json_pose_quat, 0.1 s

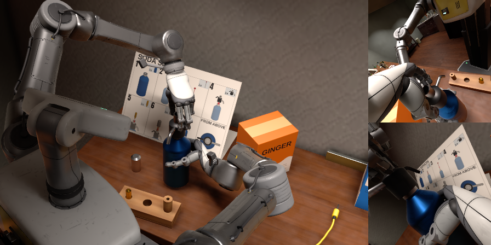R 573 270 125, -58 77 -26, 80 60 1, 77, tips 10 -1 133, 25 94 136, 8 91 137, -10 96 132. L 582 257 269, 0 0 -100, 31 95 0, 61, tips 12 -12 134, 26 -90 136, 7 -89 136, -11 -43 72. Base. Camera -215 -567 1212, 54 54 -64, 72 -69 3
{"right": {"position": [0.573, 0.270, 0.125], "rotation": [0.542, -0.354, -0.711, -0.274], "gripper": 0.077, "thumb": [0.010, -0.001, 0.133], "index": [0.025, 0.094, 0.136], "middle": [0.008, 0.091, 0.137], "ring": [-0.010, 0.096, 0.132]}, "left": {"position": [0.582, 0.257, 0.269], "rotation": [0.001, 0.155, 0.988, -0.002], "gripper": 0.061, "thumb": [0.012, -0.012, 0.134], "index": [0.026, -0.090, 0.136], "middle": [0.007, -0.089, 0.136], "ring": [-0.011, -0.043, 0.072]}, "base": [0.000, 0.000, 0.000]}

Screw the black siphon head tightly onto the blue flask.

{"right": {"position": [0.573, 0.270, 0.126], "rotation": [0.541, -0.355, -0.712, -0.273], "gripper": 0.062, "thumb": [0.001, 0.030, 0.131], "index": [0.024, 0.075, 0.136], "middle": [0.007, 0.066, 0.131], "ring": [-0.010, 0.090, 0.132]}, "left": {"position": [0.582, 0.256, 0.252], "gripper": 0.053, "thumb": [0.013, -0.017, 0.134], "index": [0.026, -0.086, 0.136], "middle": [0.007, -0.084, 0.136]}}
